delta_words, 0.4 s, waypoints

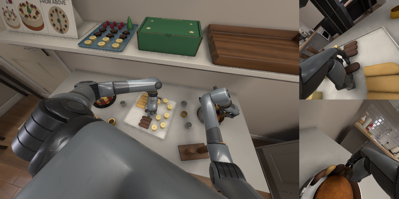R 487 591 288, 11 99 -3, 97 -11 -23, 12, tips 16 32 124, 25 61 125, 6 60 125, -13 40 64. L 6 654 334, 0 100 -1, -3 1 100, 18, tips 18 -22 108, 26 -70 109, 6 -44 75, -13 -41 66. Base. Head 30 56. Camera 659, 0 83 56, 100 0 0

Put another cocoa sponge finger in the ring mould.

R right 1 open 16t500492499i501508500m500508500r500500502 L down 3 tipaway 0 open 1t499501501i500500500m500500499r500500499 B500500500
